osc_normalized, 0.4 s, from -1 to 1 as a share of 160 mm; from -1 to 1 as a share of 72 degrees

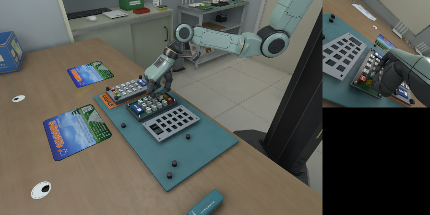R 614 25 45, 0 -1 -100, 90 44 0, 1, tips 22 41 128, 25 69 131, 8 53 77, -14 52 68. Base. Camera 656 705 522, -6 -78 -62, -100 9 -2

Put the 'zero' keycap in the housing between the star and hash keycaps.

[0.004, 0.011, -0.031, 0.019, -0.006, -0.020, 1.00, 0.000, 0.000, 0.000, 0.000, 0.000, 0.000, 0.000, 0.000, 0.000, 0.000, 0.000, 0.000, 0.000, 0.000, 0.000]
